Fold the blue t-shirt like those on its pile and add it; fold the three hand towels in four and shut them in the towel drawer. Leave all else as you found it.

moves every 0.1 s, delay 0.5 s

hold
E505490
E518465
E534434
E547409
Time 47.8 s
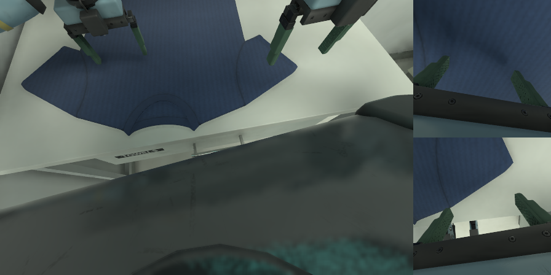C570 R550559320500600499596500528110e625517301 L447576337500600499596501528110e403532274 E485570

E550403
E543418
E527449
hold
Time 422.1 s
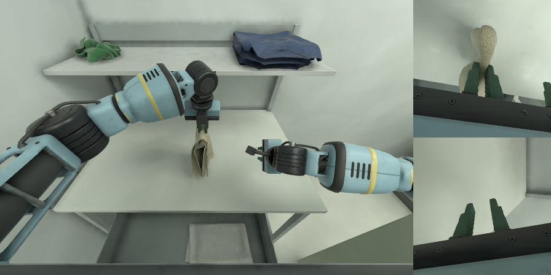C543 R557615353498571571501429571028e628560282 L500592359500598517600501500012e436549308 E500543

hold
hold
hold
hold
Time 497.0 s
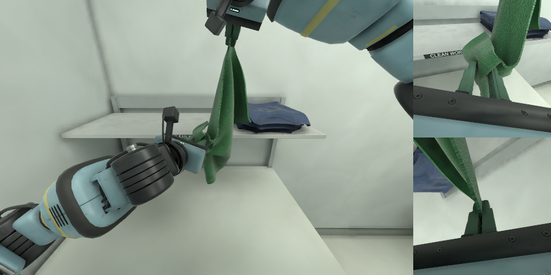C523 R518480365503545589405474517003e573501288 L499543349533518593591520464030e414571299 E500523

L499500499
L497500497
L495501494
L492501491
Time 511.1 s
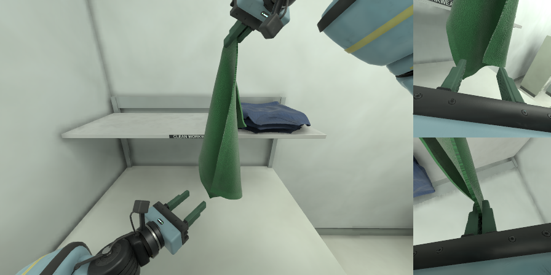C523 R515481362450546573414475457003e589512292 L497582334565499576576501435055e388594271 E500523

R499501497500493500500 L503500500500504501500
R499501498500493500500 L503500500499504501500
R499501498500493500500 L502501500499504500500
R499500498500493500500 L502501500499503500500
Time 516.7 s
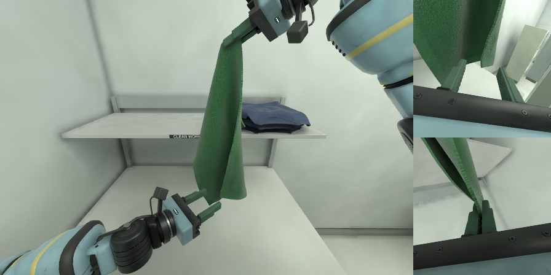C523 R514482359427546550435474428003e589517295 L511583336579503562562500421055e394588281 E500523

L512500508e511496510
L510501507e510499507
Re503498498 L508500505e508500504
L505500504e505500503
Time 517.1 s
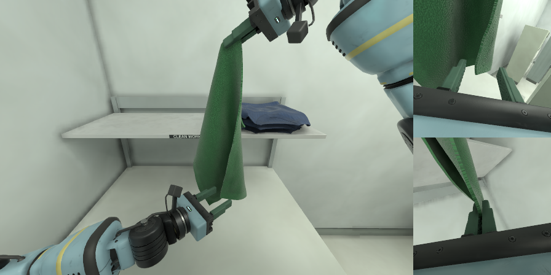C523 R514482359427546550435474428003e589517295 L518583338579503562562500421055e401590285 E500523

Le503500501
hold
hold
L500501500
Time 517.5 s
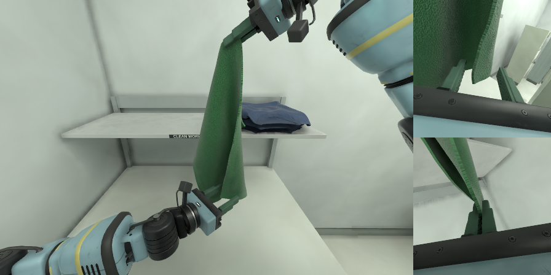C523 R514482358427546550435474428003e589516295 L523583341579503562562500421055e406589288 E500523

hold
hold
hold
hold
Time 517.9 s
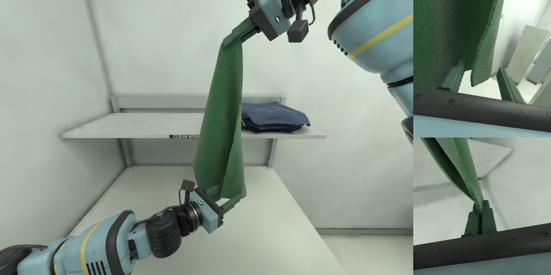C523 R514482359427546550435474428003e589516295 L524583342579503562562500421055e406589288 E500523

hold
hold
hold
L500500500500500500485
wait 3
L500500500500500500485
hold
hold
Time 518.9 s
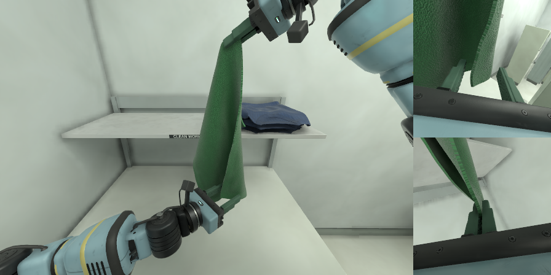C523 R514482359427546550435474428003e589516295 L524583342579503562562500421044e406589288 E500523

hold
L500500500500500500490
L500500500500500500490
L500500500500500500494
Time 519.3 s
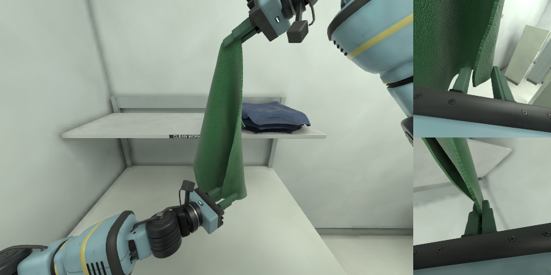C523 R514482359427546550435474428003e589516295 L524584342579503562562500421025e406589288 E500523

hold
hold
hold
L500500500500500500495
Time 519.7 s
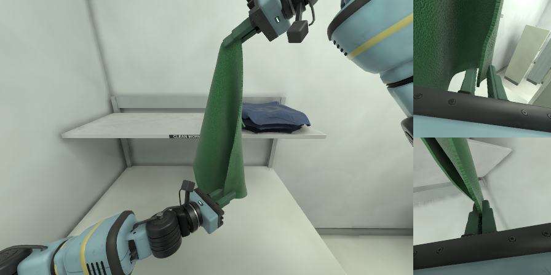C523 R514482359427546550435474428003e589516295 L524584342579503562562500421015e406589288 E500523

hold
hold
hold
hold
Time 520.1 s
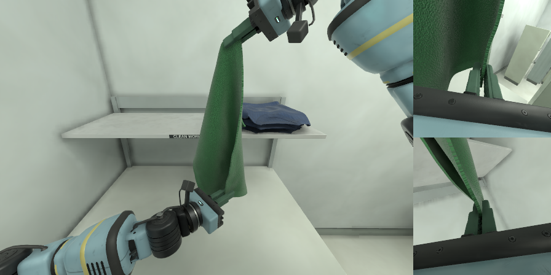C523 R514482359427546550435474428003e589516295 L524584342579503562562500421008e406589288 E500523

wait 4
R500500501501501500500
R500500501501502500500 L499500499500499500500
R501500502500503500500 L499500499499498500500
R502499502500504500500 L498500499499498501500
R502500502500505500500 L498500498499498501500
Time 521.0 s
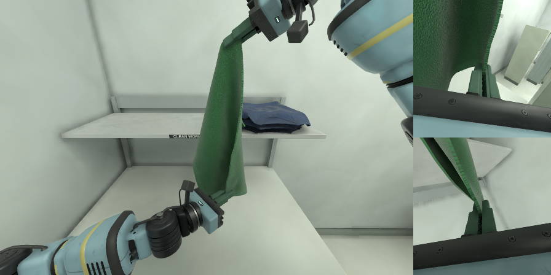C523 R514482359427546550435474428003e589516295 L524584342579503562562500421004e406589288 E500523

R502500503501506499500 L498500498499497500500
R502501504501507499500 L497500498499496500500
R502501503500507499500 L497500498499496500500
R503501503500508499500 L496501498498496500500
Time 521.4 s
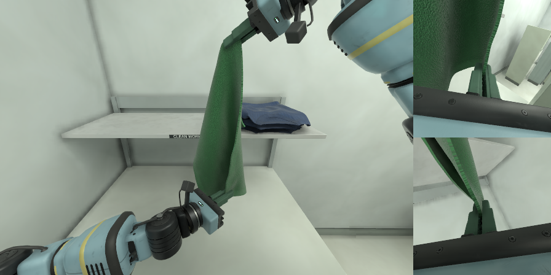C523 R515482359429546554432475431003e590516294 L523584342577504564564500423004e406589288 E500523

R504501504501509499500 L495501497498496500500
R505503505501510499500 L494500497498496501500
R505503505500511499500 L494500497498495501500
R506503505500511499500 L493501497498495501500
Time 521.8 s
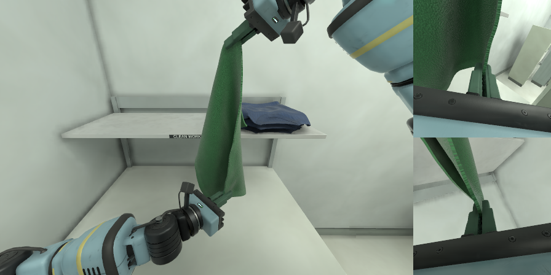C523 R516483361435546561425476438003e590515294 L522584341574506567567499426004e407590288 E500523

R506504504501512499500 L493501497498494500500
R507505504501513499500 L491501498498494500500
R508505504500512499500 L491501497498494500500
R508505504500513499500 L490501497498494501500
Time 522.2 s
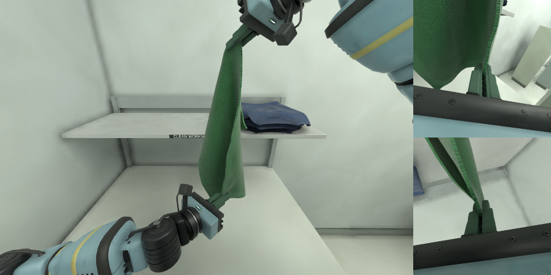C523 R517484363444546569417478448003e591515293 L520584340570508571571498430004e406590288 E500523

R508506504501513499500 L490501497498494501500
R508506503500513500500 L488501498499493503500
R510508503498513502500e500495497 L487502497500493506500e499495503
R511509502497513504500 L486503497501493509500e498492504
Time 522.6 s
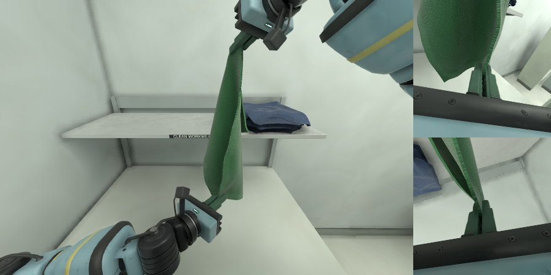C523 R520486365459547578409480464003e592513292 L516584338564511576577496436003e406592287 E500523

R512512502496513504500 L485503497501493510500e499493503
R512513502496513504500 L483504497501492510500e499495502
R512515502495513505500 L481505498501492511500
R513516502495513505500 L481505498502493511500
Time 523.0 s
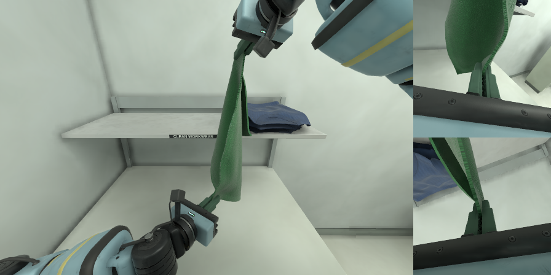C523 R524489366477547585403479485003e591511291 L511585337554515583584499445003e406592286 E500523

R513516501496512504500 L481504498502493510500
R512517501497510505500 L481503499501495510500
R510516501498508507500 L483503499501497510500
R510517500499506508500 L484503500501499510500
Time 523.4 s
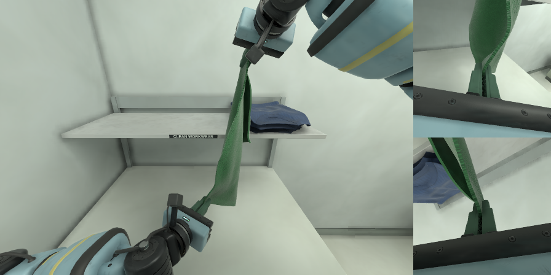C523 R530495367491551585404472506003e592512291 L503587336541522588588514455003e404589287 E500523

R509518500500504508500 L484503500500500510500e486487498
R509518500501503508500 L484503501500501510500
R508517500501503508500 L484502502500501509500
R508517500500503508500 L484503502500500508500
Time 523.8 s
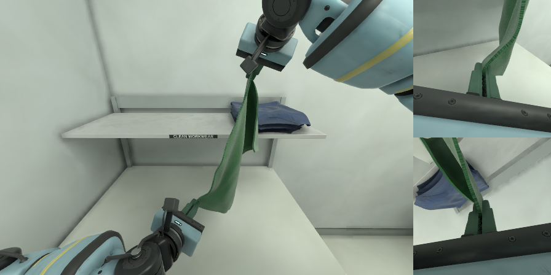C523 R535502368499555584409465522003e594514292 L495588335531525592588528462003e402587287 E500523

R507517499500503507500 L485502501501500508500
R507518499500503507500 L486502502501501508500
R507517499500503507500 L487501503500501507500
R506516499500502506500 L487501502500501507500
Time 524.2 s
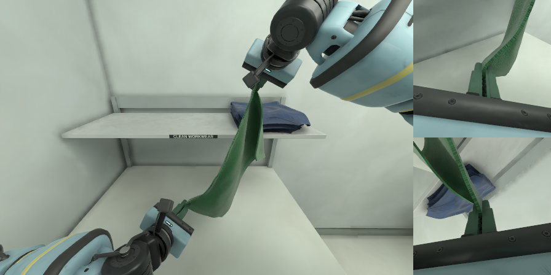C523 R539509368498554584415455527003e599519292 L488589335529529591583540462003e397583286 E500523

R505515499500502505500 L488501502500500506500
R505513499500502505500 L489501503500500505500
R505512499500502504500 L490501503501500505500e493492497
R504511499501501503500 L492501502501501505500
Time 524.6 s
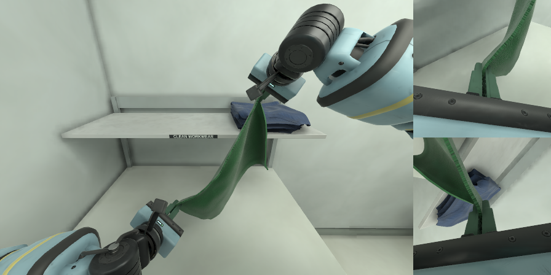C523 R542518368495554584422445531003e606527292 L481590336526532591577551461003e390579282 E500523

R503510500501501503500 L493501501500501504500
R502507499500501503500 L494501501500500503500
R502505499500501502500 L495501501500500502500
R502504500
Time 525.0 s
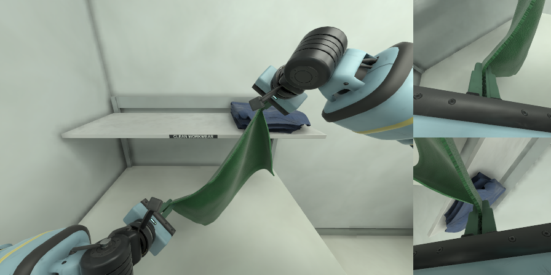C523 R545524367494553584427440533003e610532291 L476591337523533591572557461003e387576280 E500523

hold
hold
hold
hold
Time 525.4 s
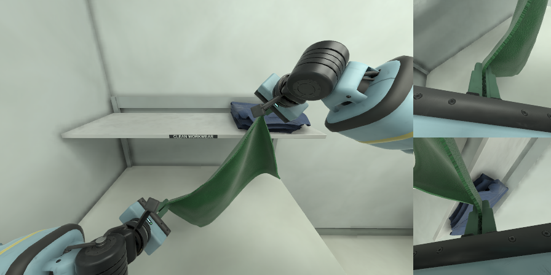C523 R546527367493552585430437534003e612535291 L473591338522534591569561460003e384574279 E500523

hold
hold
hold
hold
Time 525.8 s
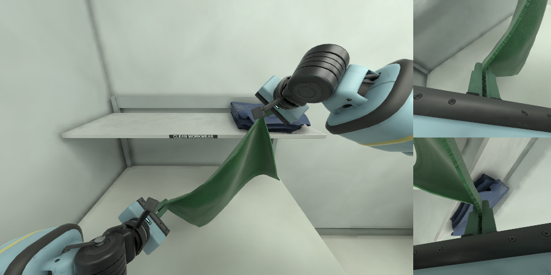C523 R546528367493552585430437534003e612535291 L473591338522534591569561460003e384574279 E500523

hold
hold
R501502500499501502500 L499500500500500502500
R502505499 L497499501499501503500
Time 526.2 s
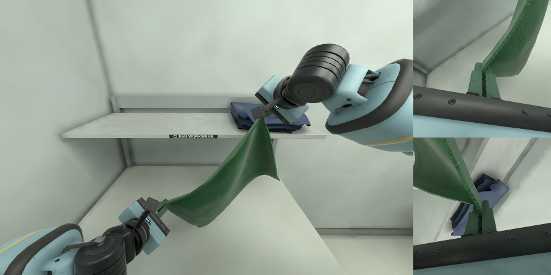C523 R546528367493552585430437534003e612535291 L473591338522534591569561460003e384574279 E500523

R503508499499502503500 L495498501499502503500
R504510498499503504500 L493498501499502503500
R505513498498503504500 L492497501499502504500
R506515497498504505500e507505496 L491496502498503506500
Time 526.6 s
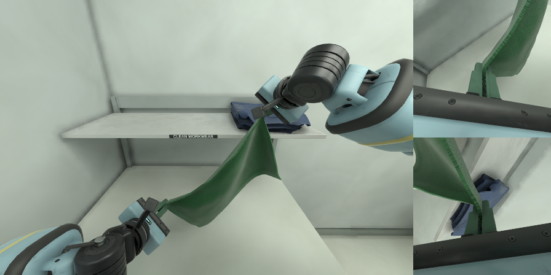C523 R546528367493553585431436534003e612535291 L473591338522535591568561460003e384574279 E500523

R507516496497505506500 L490496503498503507500
R507517495497505507500 L489496503498504507500
R507520494497505507500 L489496502497504508500
R507520493497505507500 L488494502497504508500
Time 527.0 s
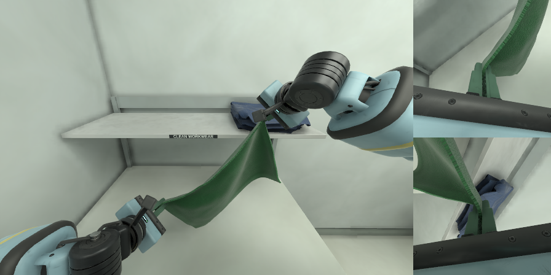C523 R548532366493554584436434538003e614538290 L470590338523537590564564457003e382571277 E500523

R507521492496505508500 L488493502497504508500
R507522492496506509500 L489493502497505509500
R506522491496506509500 L490493502497505509500
R505521490496506508500 L490493502497505509500
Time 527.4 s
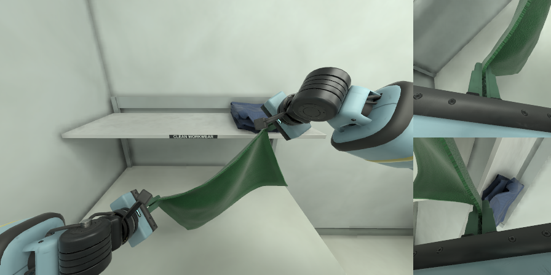C523 R551540364494557582446430545003e618542288 L466589340523543587554569451003e378566274 E500523

R504521489496506508500 L491492502497505510500
R504522489496507509500 L492492502497505510500
R504521488495506509500 L494492502496505509500
R503520488495506508500 L495492501496505509500
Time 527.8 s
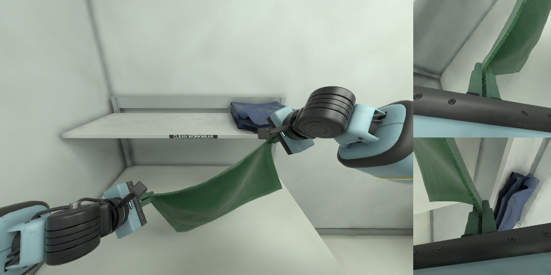C523 R554549361494561579457427553003e621546287 L461586340524549584543572445003e375561272 E500523

R502518487495506507500 L495492501495504508500
R502518487494506506500 L496493500494504507500e501486502
R502516487494505506500 L497492500494504507500
R502516486494504506500 L497493500494504507500
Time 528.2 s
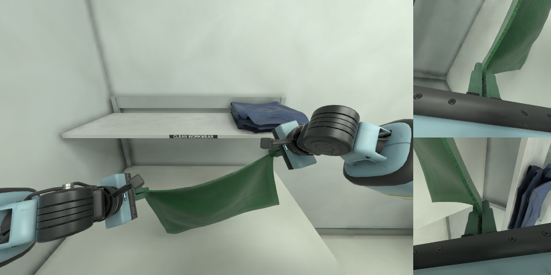C523 R556559355493565575474426562003e625552283 L457582341522558578526574438003e373554270 E500523

R501513487495504505500 L498493500495504506500
R501512488496504504500 L498494500496503505500
R501509490496504504500 L498495500496503504500
R501508491496503503500e504499496 L499495499497502504500
